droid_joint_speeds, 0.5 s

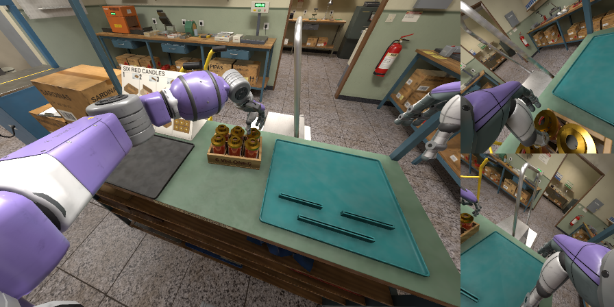R joints 119 66 -79 115 -107 82 -130, 497 -253 307, 0 0 -100, 100 0 0, 96, tips 15 -12 123, 21 106 124, 4 106 125, -13 107 122. L joints 96 30 -77 72 65 -56 21, 654 101 133, 1 0 -100, -92 40 -1, 52, tips 15 -13 124, 24 -80 126, 6 -80 125, -10 -41 66. Torso joints 477. Base. Camera 139 26 509, 66 23 -72, 32 -95 0

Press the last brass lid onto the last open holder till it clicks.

[0.00, 0.00, 0.00, 0.00, 0.00, 0.00, 0.00, 0.00, 0.000, 0.000, 0.000, 0.000, 0.000, 0.000, 0.000, 0.000, 0.000, 0.000, 0.000, 0.000, 0.14, 0.25, 0.13, 0.25, 0.16, -0.24, -0.10, 0.46, 0.000, 0.000, 0.000, 0.000, 0.000, 0.000, 0.000, 0.000, 0.000, 0.000, 0.000, 0.000, 0.000, 0.000, 0.000, 0.000]
